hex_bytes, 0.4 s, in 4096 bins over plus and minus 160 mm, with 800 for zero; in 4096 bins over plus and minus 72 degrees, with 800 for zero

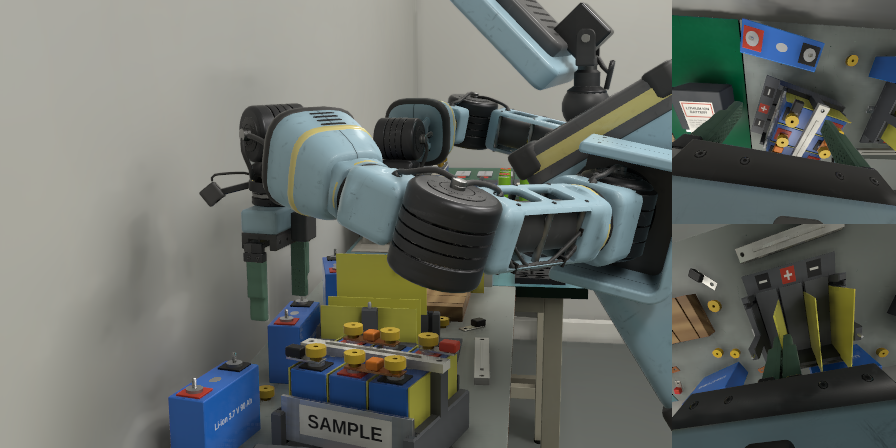R 102 355 1527, 0 100 0, -20 0 -98, 1. L -75 307 1137, 0 100 0, 37 0 93, 110. Base. Camera 511, 0 18 98, 100 2 0

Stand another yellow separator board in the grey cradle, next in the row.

7D4800A3C800800800FFF800800800800800800000800800800
